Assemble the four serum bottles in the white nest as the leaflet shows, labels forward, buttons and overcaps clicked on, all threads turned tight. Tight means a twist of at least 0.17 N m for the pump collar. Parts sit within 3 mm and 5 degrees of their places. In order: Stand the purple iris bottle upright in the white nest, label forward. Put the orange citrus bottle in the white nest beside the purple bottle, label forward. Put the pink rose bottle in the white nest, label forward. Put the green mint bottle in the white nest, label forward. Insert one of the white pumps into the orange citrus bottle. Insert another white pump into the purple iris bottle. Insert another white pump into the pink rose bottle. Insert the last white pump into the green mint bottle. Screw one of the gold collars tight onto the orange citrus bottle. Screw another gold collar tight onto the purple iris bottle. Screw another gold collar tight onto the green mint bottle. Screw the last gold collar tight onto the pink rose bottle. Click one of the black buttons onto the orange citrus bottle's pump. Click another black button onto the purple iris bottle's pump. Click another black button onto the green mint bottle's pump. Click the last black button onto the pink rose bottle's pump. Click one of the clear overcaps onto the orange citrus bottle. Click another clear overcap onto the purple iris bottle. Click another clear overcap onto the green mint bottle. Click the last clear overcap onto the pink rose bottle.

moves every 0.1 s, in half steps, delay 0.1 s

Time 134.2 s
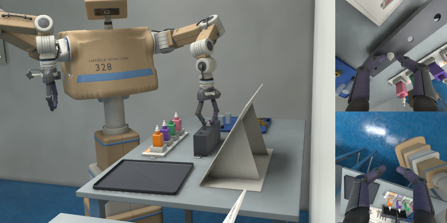C512 R384567625500600500496500600023t500480646i500520646e332484631 L535597652500600500414500449021t500519646i500482647e547501700

Lt500496500i500505500
Lt500496500i500505500
Lt500496500i500505500
Lt500496500i500505500
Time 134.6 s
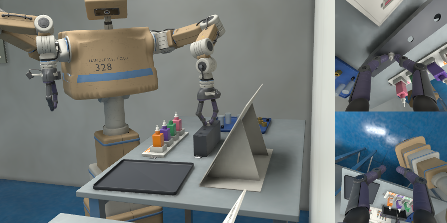C512 R384567625500600500496500600023t500480646i500520646e332484631 L535597652500600500414500449010t500514646i500487647e547501700

Lt500499499i500503498
Lt500496498i500508496
Lt500492496i500513494
hold
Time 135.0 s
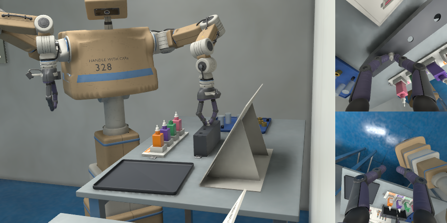C512 R384567625500600500496500600023t500480646i500520646e332484631 L535597652500600500414500449008t500513646i500489646e547501700

hold
hold
L499472503
L499444503
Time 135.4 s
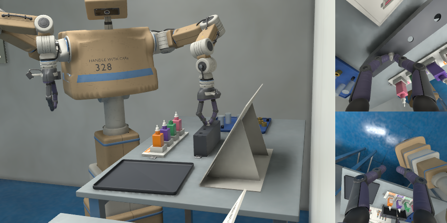C512 R384567625500600500496500600023t500480646i500520646e332484631 L535595652500600500414500449007t500513645i500489646e547500700

L499410503
L499390503
L496400505500502500500
L488424507502508499500
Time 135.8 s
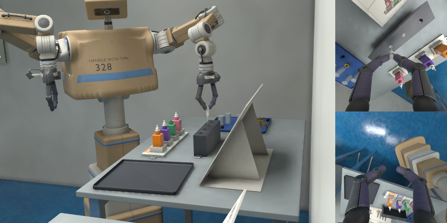C512 R384567625500600500496500600023t500480646i500520646e332484631 L535578652500600499414499449007t500513645i500489646e546492703

L459450521502526499500
L425470534502542499500
L395486547501558502500e482474501
L379496551501566502500
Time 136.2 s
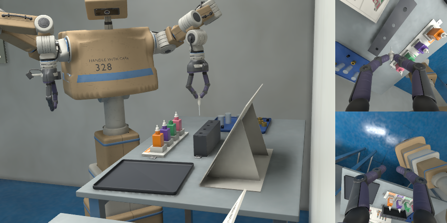C512 R384567625500600500496500600023t500480646i500520646e332484631 L524568657501600499405500469007t500513645i500489646e544484705

L379508554501568502500
L391518547501562502500
L419526535501548502500
L451530524501530502500
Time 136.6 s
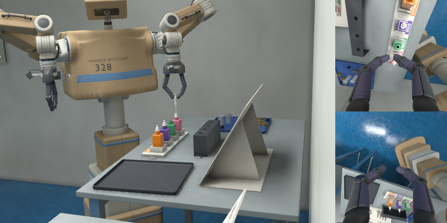C512 R383567625500600500496500600023t500480646i500520646e332484631 L500571667501600499401501515007t500513645i500489646e538481702

L479518512501514502500
L494506506
hold
L500498504
L500500504
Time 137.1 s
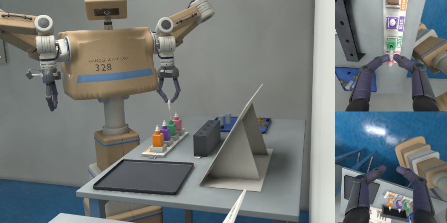C512 R384567625500600500496500600023t500480646i500520646e332484631 L496574668500600500403500525007t500513645i500489646e536482698

L502510503
L503524505
L502546503
L502564503
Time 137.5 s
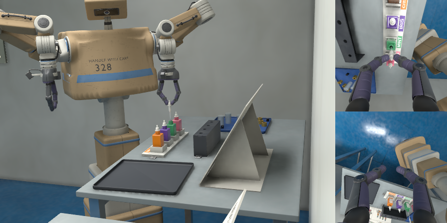C512 R383567625500600500496500600023t500480646i500520646e332484631 L496578669500600500403500524007t500513645i500489646e536484697

L502566503
L500556504
L500542504
L499528503
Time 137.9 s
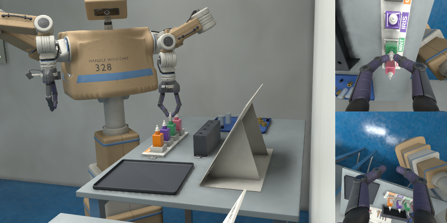C512 R384567625500600500496500600023t500480646i500520646e332484631 L496593669500600500403500524007t500513645i500489646e536495692

L502514503
hold
hold
hold
hold
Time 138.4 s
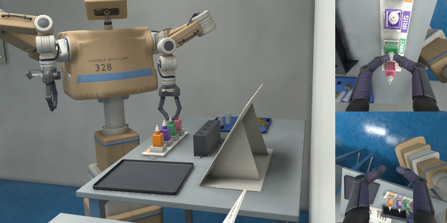C512 R383567625500600500496500600023t500480646i500520646e332484631 L496594669500600500403500524007t500513645i500489646e536496691

Lt500494498i500509497
Lt500498499i500503499
Lt500501500i500499500
L499498503t500503500i500497500
Lt500505500i500495500
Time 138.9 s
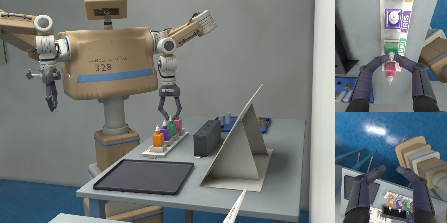C512 R383567625500600500496500600023t500480646i500520646e332484631 L496594669500600500403500524010t500515646i500487646e536496691

Lt500514500i500486500
Lt500510500i500488500
hold
Lt500501500
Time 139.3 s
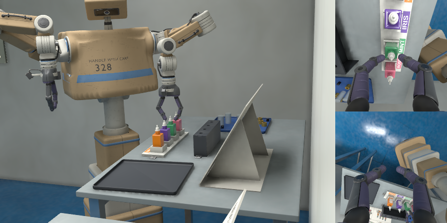C512 R383567625500600500496500600023t500480646i500520646e332484631 L496594669500600500403500524032t500526646i500477646e536496691

hold
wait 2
L502494503
L502476503e500480507
L505458504500494500500e502466515
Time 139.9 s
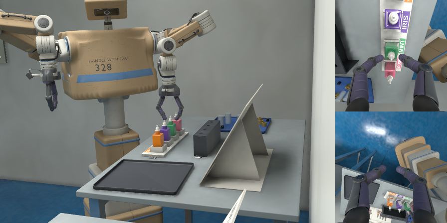C512 R384567625500600500496500600023t500480646i500520646e332484631 L496594669500600500403500524035t500526646i500474646e536496691

L524454514500470500500
L547460526500444500500
L568478537500424500500
L582492545500410500500
